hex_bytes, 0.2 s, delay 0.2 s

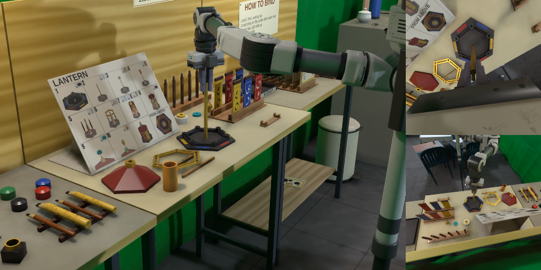R 10 492 1606, 0 100 -1, 86 0 52, 12. Base. Camera 677, 0 38 93, 100 0 0

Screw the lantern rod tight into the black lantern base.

800800800800800800A36800800800
